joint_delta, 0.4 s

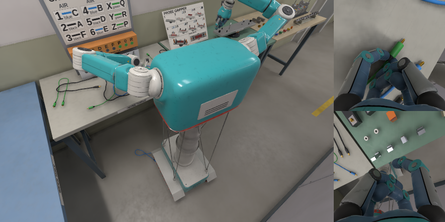R joints 62 95 -36 114 -75 94 19, 400 -405 1118, 19 7 -98, -92 -33 -20, 0, tips 0 18 96, 15 0 123, 0 -16 68, -15 0 123. L joints 79 53 -97 111 -85 35 -28, 394 95 851, -3 -50 -86, -6 -86 50, 0, tips 0 -17 96, 9 0 122, 0 16 69, -8 0 122. Torso joints 446. Base. Camera -424 404 1597, 55 -29 -78, -45 -89 1

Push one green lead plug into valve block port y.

R501499500500500501500500t500506488i500500500m500500507r500500500 L499499499500501502499500t500494489i489500493m500501507r513500492 B500500500
